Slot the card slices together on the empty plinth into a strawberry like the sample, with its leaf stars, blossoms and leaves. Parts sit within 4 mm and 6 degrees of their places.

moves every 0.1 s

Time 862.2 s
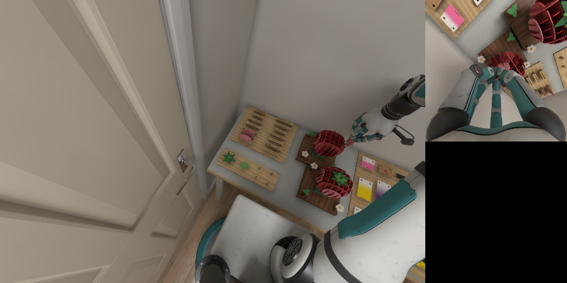C560 R650655338500600500414500550010t500489646i508498649m507512647r492512646l491498647e592544270

R502501504491499499500t500502498
R502502506489499499500
R501502505490499499500
R502504503493499500500
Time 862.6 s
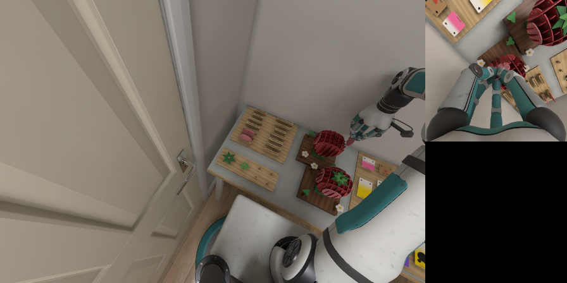C561 R651656340501599485413508548011t500488645i508498649m507512647r492512646l491498647e594549276

R502506501496499501500
R501507499t500503499
R500508498500500501500
R502507497501501502500
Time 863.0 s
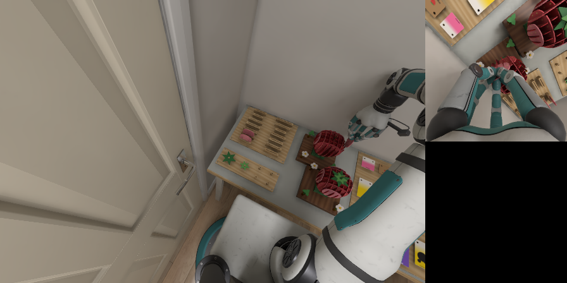C561 R651660340500598482412509547011t500489646i508498649m507512647r492512646l491498647e596552279

R505507495501501503500
R506507495502501504500
R505507495502501504500
R504507495502501503500
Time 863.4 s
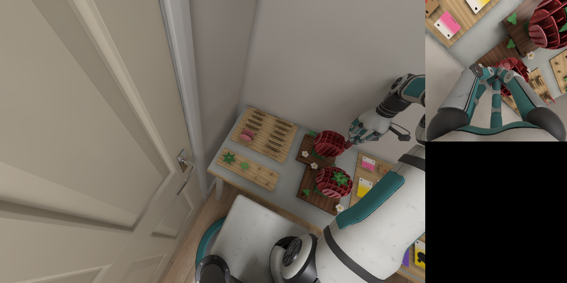C560 R653663339494599484413503549010t500489646i508498649m507512647r492512646l491498647e599554279

R503506496502500503500
R502504497
hold
hold
